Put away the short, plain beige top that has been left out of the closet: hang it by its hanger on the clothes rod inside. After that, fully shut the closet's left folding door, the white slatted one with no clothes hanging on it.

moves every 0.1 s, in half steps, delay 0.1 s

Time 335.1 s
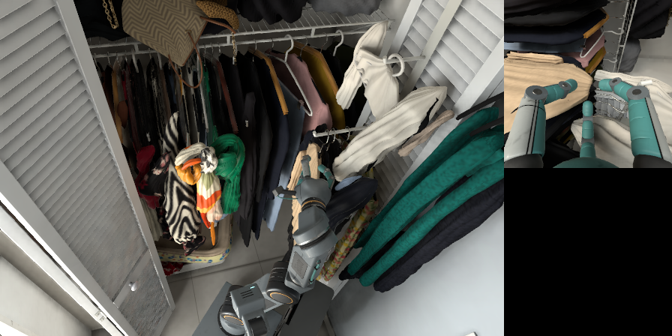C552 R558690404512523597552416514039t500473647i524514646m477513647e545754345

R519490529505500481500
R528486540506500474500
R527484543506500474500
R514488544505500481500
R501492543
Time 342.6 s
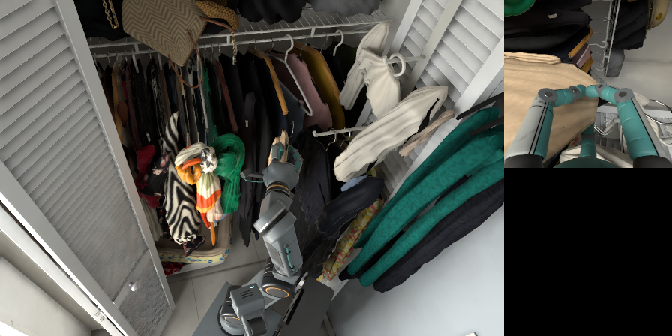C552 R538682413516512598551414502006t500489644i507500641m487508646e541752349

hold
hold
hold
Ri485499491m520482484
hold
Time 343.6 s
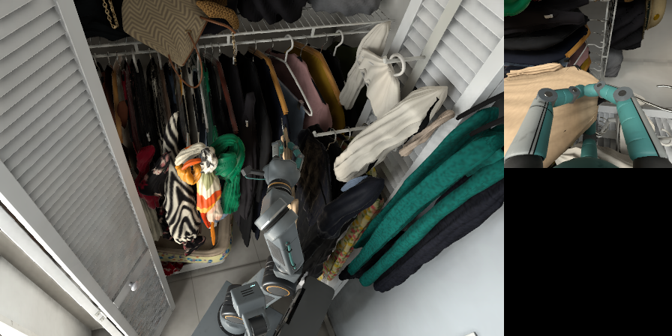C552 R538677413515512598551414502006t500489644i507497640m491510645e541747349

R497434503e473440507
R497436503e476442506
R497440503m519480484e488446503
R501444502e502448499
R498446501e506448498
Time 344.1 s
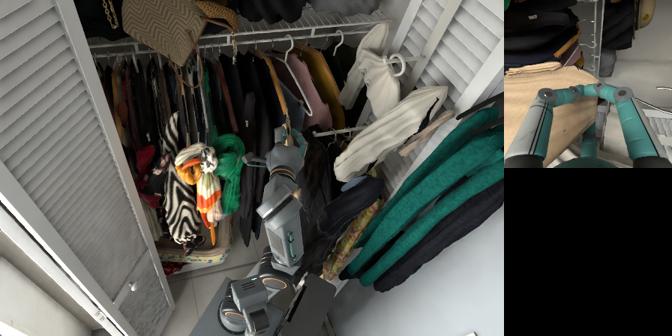C552 R538665413515512598551414502006t500489644i507497640m490509645e537737350

R498446501e506448498
R498446501e506448498
R499444503e498446501
R499444503t501515491m518479484e498448501
R497446503e502448499
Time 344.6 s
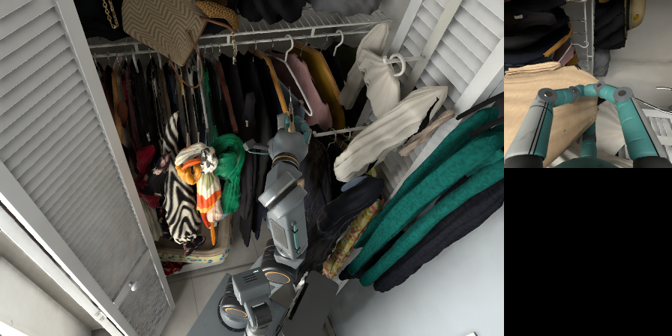C552 R538653413515512598551414502006t500489644i507497640m490509645e538725349

R499446503e506448498
R499446503e504448498
R498446501e502448499
R498446501e504450498
R498450501e514450496
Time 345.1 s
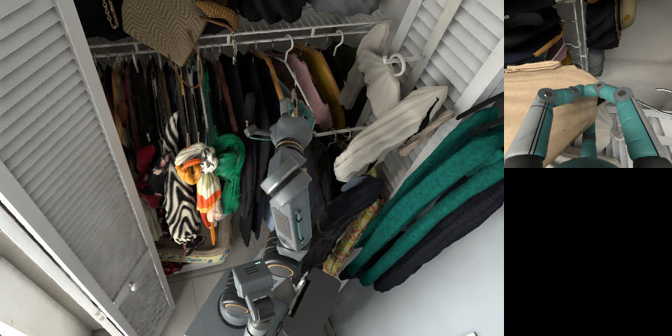C552 R538641413515512598551414502006t500489644i507497640m490509645e538713350

R499458503e530456494
R499470503e526468496
hold
hold
hold
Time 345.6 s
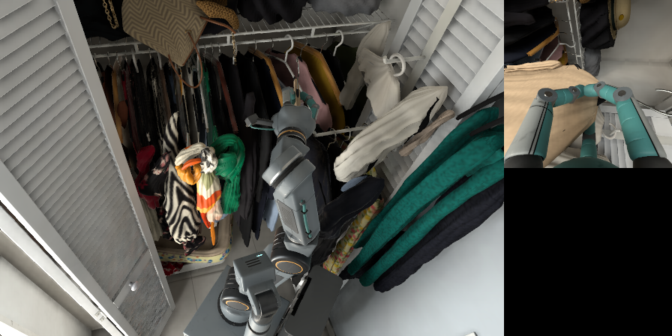C552 R538634413515512598551414502006t500489644i507497640m490509645e542704349

R479494507500504506500t501515491m518478484
R462492512500510511500
R450494514502512514500
R449500513501512513500e454490493
R455504512500512515500e459492489
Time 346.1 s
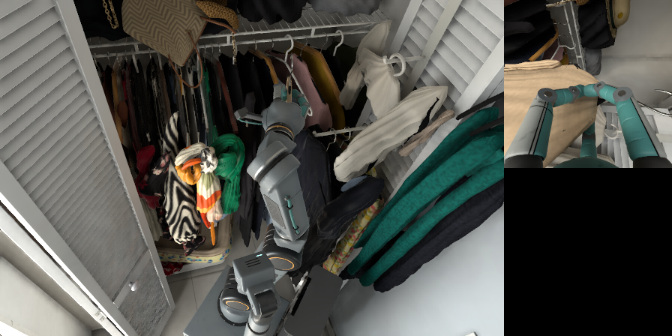C552 R532634415520512597556417499006t500489644i507497640m489508645e537703350

R455508512500512515500e460492502
R462508518498508512500e466494501
R475506523
R489504526497502503500
R495504530496500502500
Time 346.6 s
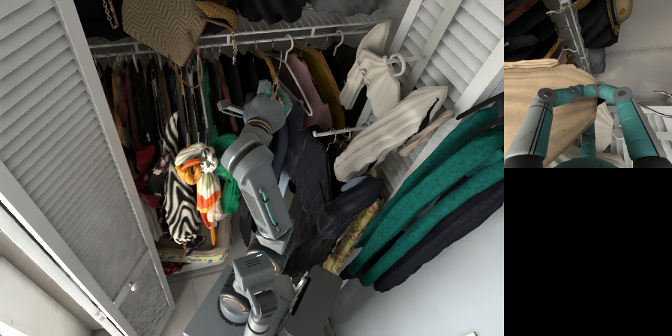C552 R524636419525515596563422496006t500489644i507496640m489508646e527701347

R496506536496496502500
R497506540496494502500
R502506540496492502500
R504506542498490501500
R507508543496488502500t501516491
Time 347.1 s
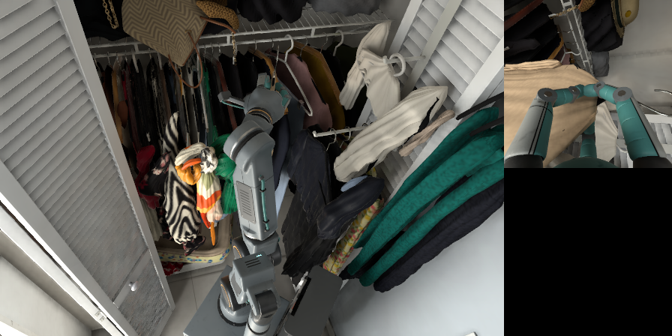C552 R524637426522519596564423500006t500489644i507496640m489508646e519701345

R512510538496484502500
R515512537496482502500
R515508526498484501500
R509504516498488501500t501516490m518478483
hold
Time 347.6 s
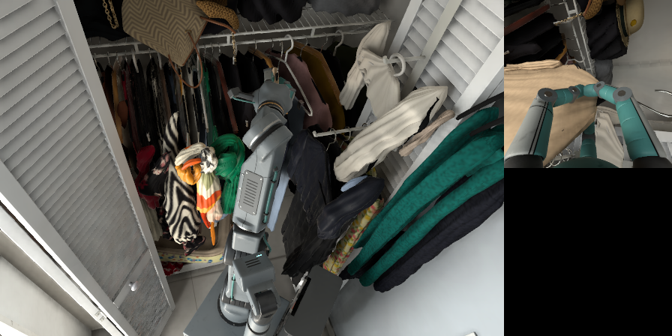C552 R527640434512521597564424509006t500488644i507496640m489508646e513701347

Rt501516490
Rt501516490
Rt501516490
Rt501516490
Rt501516490
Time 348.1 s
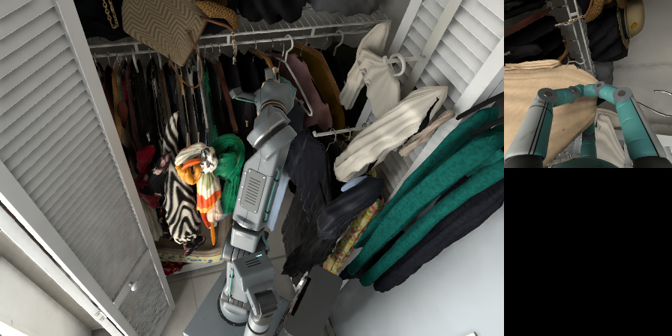C552 R527640434510522597564424511006t500488644i507496640m489508646e513700349

Rt501516490
Rt501516490
Rt501516490
Rt501516490
R500500504t501516490
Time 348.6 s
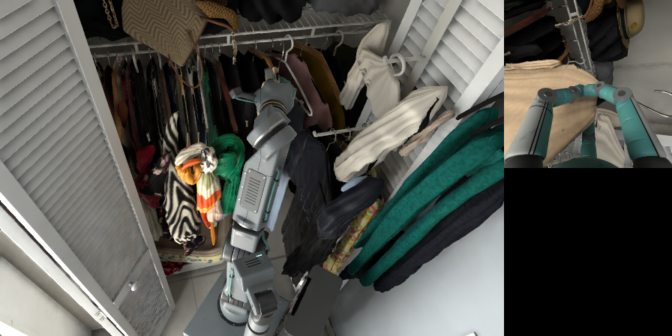C552 R527640434510522597564424511006t500488644i507496640m489508646e513700349

R503508527498496501500t501516490
R504520557496488500500t501516490
R502536584492484501500t501516490
R501548595489484500500t501516490
R497556597489484500500t501516490
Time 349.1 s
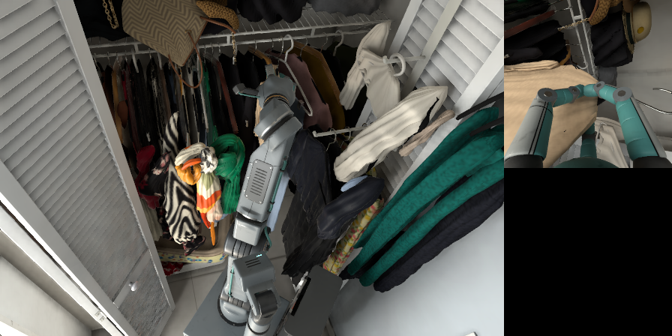C552 R528644444503525597563424517006t500489644i507496640m489508646e514700352

R495562597489486500500t501516491m517478484
R492562596489486500500t501516491
R492562596487486501500t501516491
R489560593489486500500t501516491
R486560592489486500500t501516491
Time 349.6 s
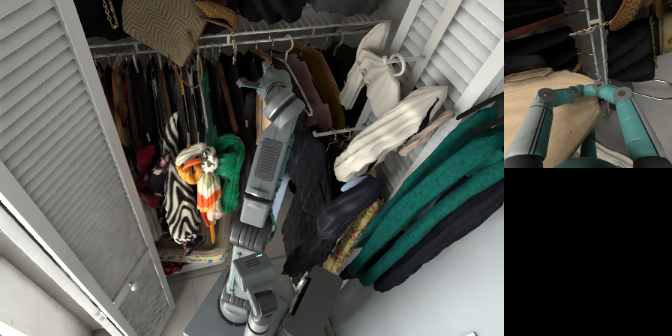C552 R527658465493534594560427531006t500489644i507497640m489508645e517700361

R482558586489488500500t501516490
R481554584489488500500t502516490
R479552580489488500500t502516490
R478552578491488499500t500515491m519480483
R479548574491490499500t500516490m519479483
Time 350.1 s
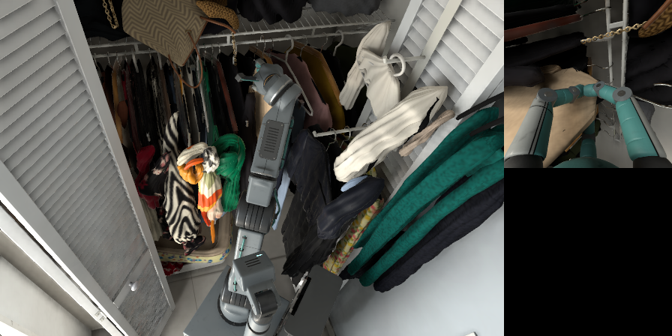C552 R522673485483543589556430544006t500489644i507496640m489508645e520703377

R479542569493490499500
R480538567493490499500
R481536564493490499500
R482534562494492500500
R483532559496492500500
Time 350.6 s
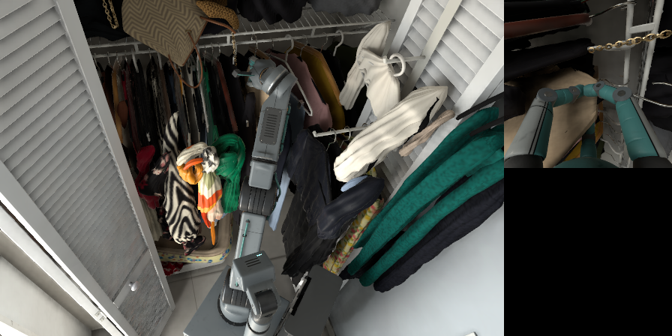C552 R518681499478548585552432552006t500489644i507496640m489508645e522707390

R485522543497494499500
hold
R497502503500498500500
R499498498
hold
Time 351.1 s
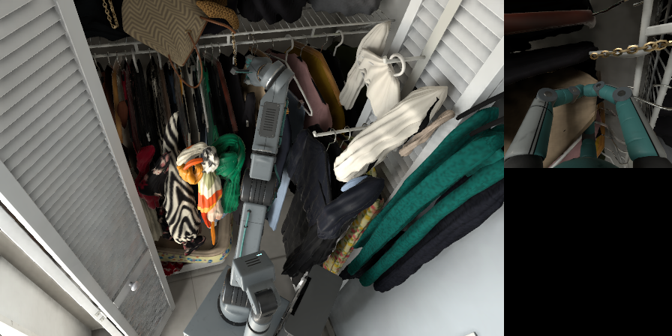C552 R516685506475549583550433554006t500489644i507496640m489508645e523712401

hold
hold
R497504508
R494512518
R492516523
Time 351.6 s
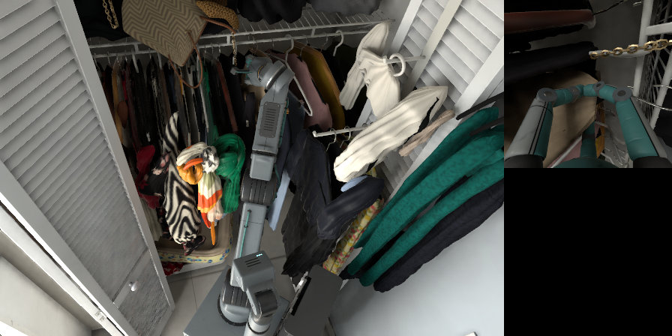C552 R516686507475549584550433554006t500489644i507496640m489508645e523713402

R492514523
R492512523
R492512523
R493514520
R494514518
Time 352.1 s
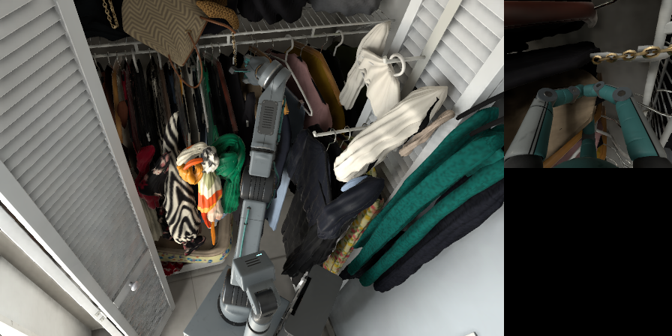C552 R514689512475549584550433554006t500488644i507496639m489508645e522714405

R495518515
R496520510
R496524506
R499528507
R500526506
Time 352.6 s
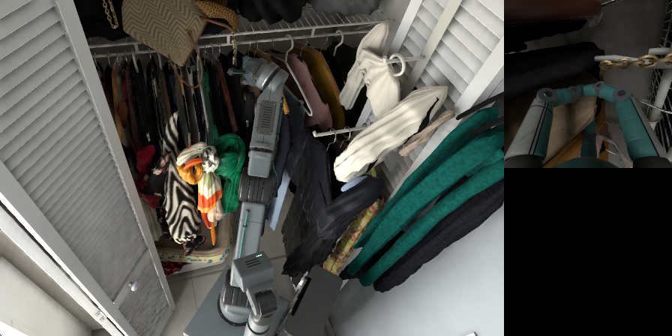C552 R513692514475548584550432554006t500489644i507496640m491509645e521713403

hold
R500514506496500502500t500517490m516477484
R500508506
hold
hold
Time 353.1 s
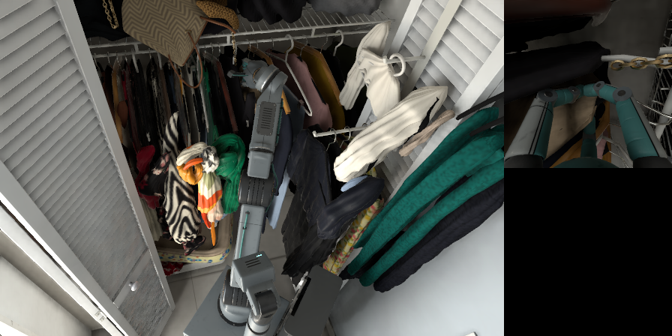C552 R514694514476549584550433554006t500489644i507496639m491509645e521711400

hold
hold
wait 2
R500514506
R500520506t500513493i490498494m515484488
R500520506t500504498i496500498m504494497
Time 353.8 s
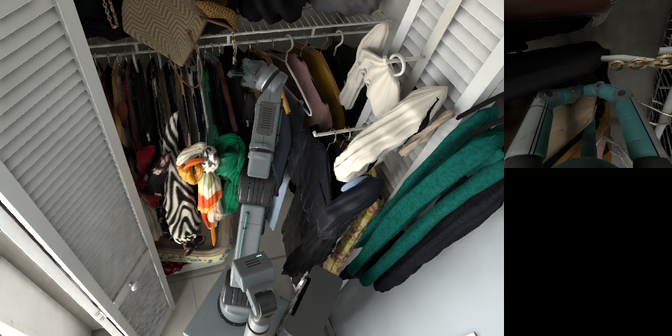C552 R514694514476549584550433554006t500489644i507496639m491509645e521711400

Rt500499500i501500500m498499500
Rt500497500i502501500m496500500
Rt500495500i504502500m494500500
Rt500491501i509509504m489502501
R499512509t500488502i513512507m486502502
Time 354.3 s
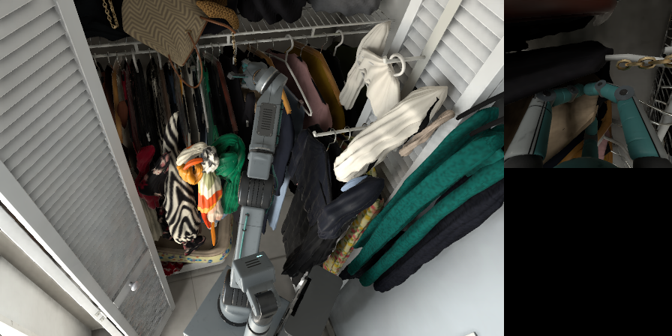C552 R514695513476549584550432554011t500486644i511497639m493513644e520710398

Rt500487502i514514507m484503503
Rt500489502i511513505m482502504
Ri505512503m480501505
R500508506t500497500i498503500m484496504
R503488497t500505499i490495497m495493502
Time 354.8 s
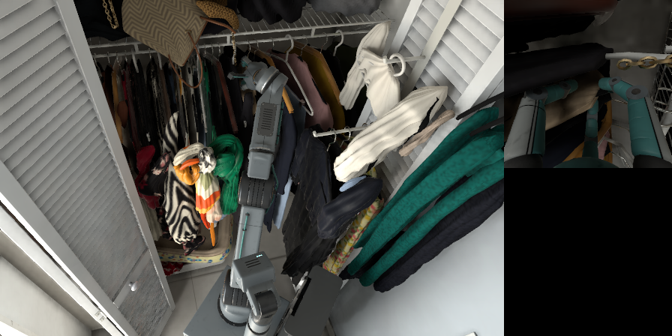C552 R514695513476549584550432554034t500473647i526514648m489515643e521710398

R509464479t500512496i483489493m503489498
R515440459t500517493i479487489m513487492
R520424438501500502500t500498502i504502502m493503503
R521424420503500501500m488507505
R522430406504500500500t500491504
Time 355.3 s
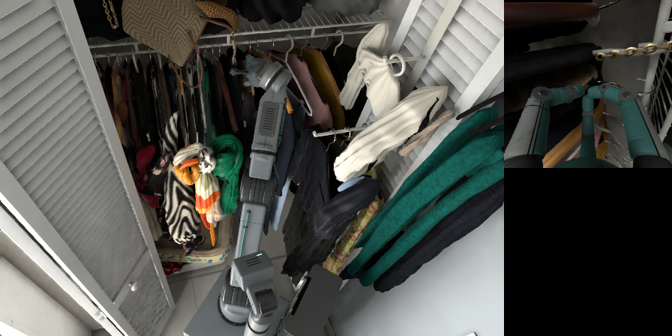C552 R516685506475549583550433555015t500482644i512507643m488507643e523712401

R507434391506498498500
R488444384505496491500
R466458382501494487500
R451470382499492483500
R437482385497490482500
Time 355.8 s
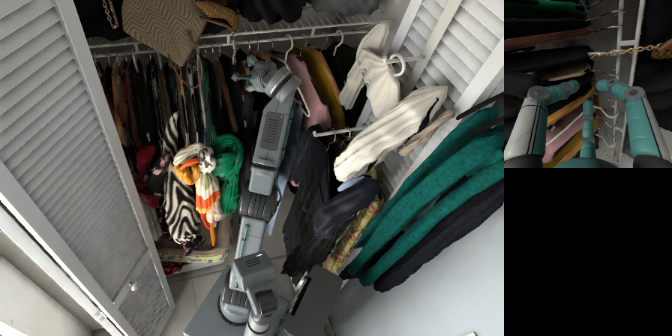C552 R516673485476547585547429553032t500476646i521512647m479512646e521705384

R430492388496488480500t500499500i501501500
R424500391496488480500
R423506393496486480500t500499500i501501500
R421512394496484480500t500499500
R422518396496482480500t500499500m499501500
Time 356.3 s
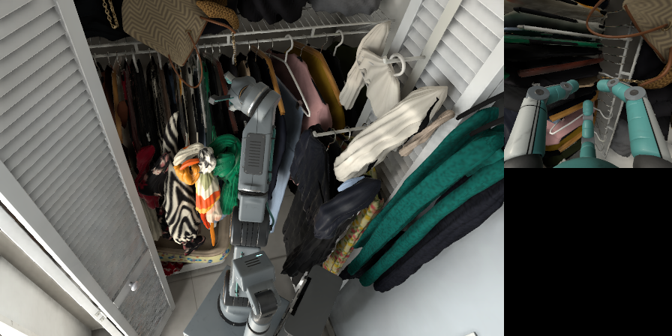C552 R499672457476553581529424558034t500475646i522513647m479512646e515700356

R423524398496480480500i501500500
R424528400496478480500t500499500i501501500m499501500
R424536402496478480500
R425540403497476482500t500499500i501501500m499500500
R426548405497474482500i501500500m499500500
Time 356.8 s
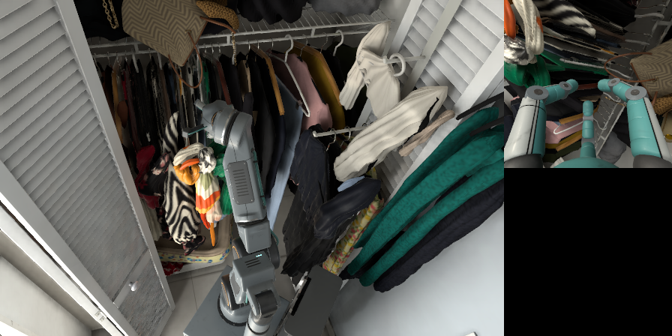C552 R484677437473558577510422562036t500474646i523513647m478513646e520701343

R427554407495472483500t500499500i501500500
R428562411497470482500
R428568415497470482500t500499500m499501500
R430576421499472481500
R430582425499476481500t500499500i501501500m499501500
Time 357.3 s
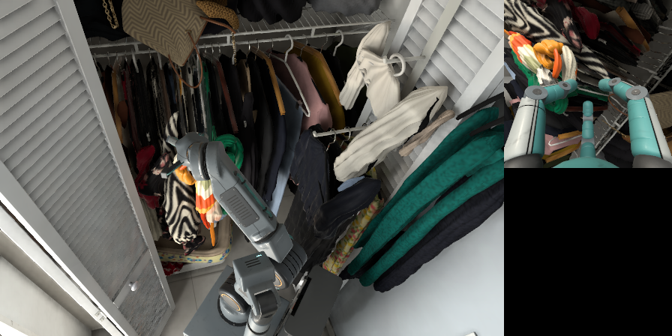C552 R467690416467564570486424563038t500473646i524513647m477513647e536704341

R432588431501478482500
R434592434503480481500t500499500m499500500
R436596436505482481500
R439600437505484481500
R444604439506484482500
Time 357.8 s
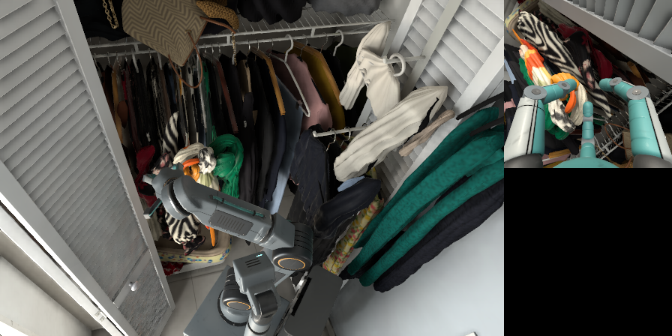C552 R453710400466567566465426558041t500471647i524514647m475514647e543704352

R449606439508484484500t500499500i501500500m499501500
R453606439511484485500
R457608438511486485500i501501500
R462610440511486485500
R466612440511486485500t500499500
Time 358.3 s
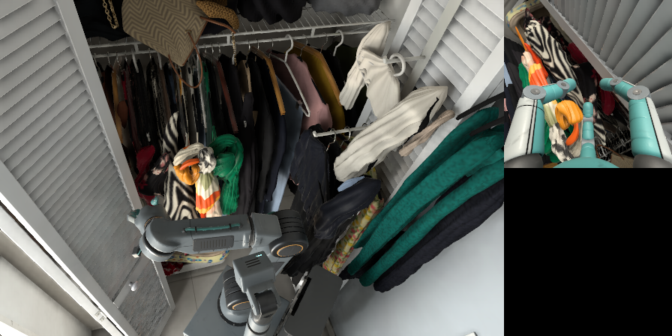C552 R441733386467566567450427547043t500471647i525515647m474515647e538703360

R469614441512484486500
R473614440514484486500i501500500m499500500
R475614441514484488500
R478616442514484488500
R479616444514484488500m499501500
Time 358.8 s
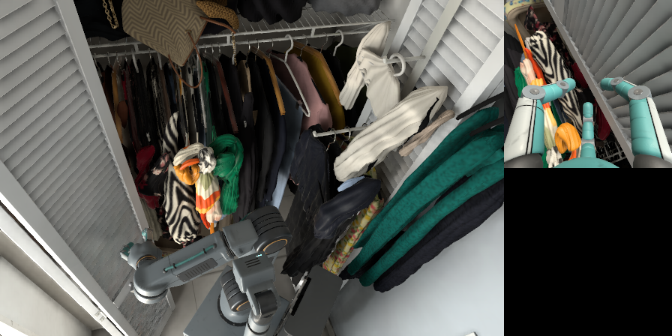C552 R434759373467562571437429533045t500470647i526515647m474515647e525701360

R481618445514484488500t500499500
R483620449514484488500
R484620452515484489500t500499500i501501500
R484622457515484489500
R485624459513484490500t500499500m499500500
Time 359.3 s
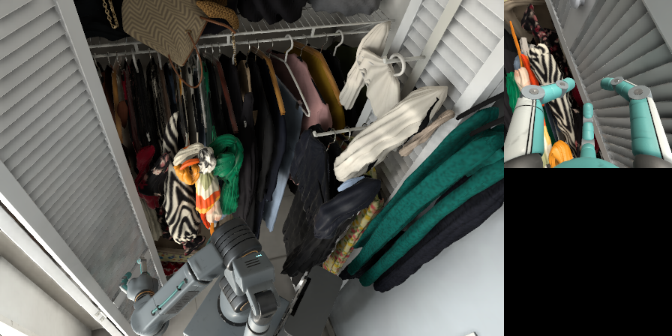C552 R430788360463555575428432514047t500469647i527516647m473516647e500702345

R484626468513484490500
R484628476513484490500t500499500i501500500m499501500
R482628492511484491500
R477624507508486492500t500499500i501501500
R477606527
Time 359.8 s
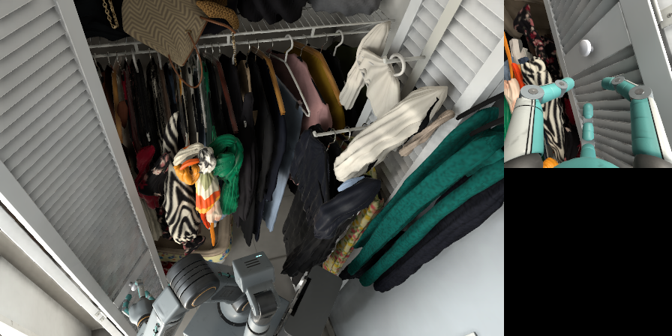C552 R426813354458550576423437499049t500468647i528516647m472516647e479711328

R475582539501496497500
R483548533
R492522518
hold
hold
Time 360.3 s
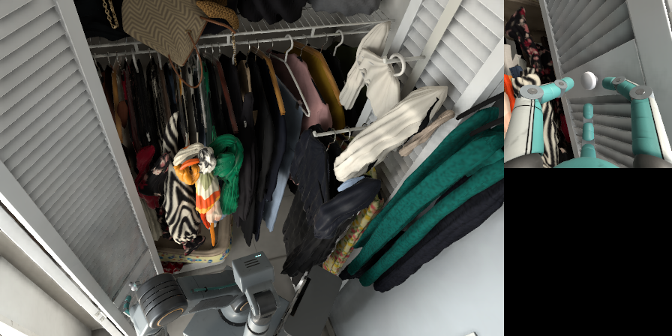C552 R421830359457549575421439495050t500467647i528517647m472517647e463722321

hold
hold
hold
R503496501
hold
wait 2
